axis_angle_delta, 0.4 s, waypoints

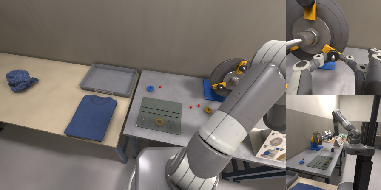R 509 -501 1045, 89 -19 -42, -18 -98 7, 33, tips 0 -30 175, 30 110 168, 0 26 177, -30 110 168. Base. Head 0 54. Camera 13 157 1693, 59 0 -81, 0 -100 0

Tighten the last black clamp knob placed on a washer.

position: 0.0 -0.1 0.0; rotation: 0.88 -0.20 -0.42 44.4; gripper: 1.8; thumb: 0.0 1.2 -0.3; index: 0.0 -0.9 0.5; middle: 0.0 -1.7 -0.5; ring: 0.0 -1.3 0.7
base: 0.0 0.0 0.0
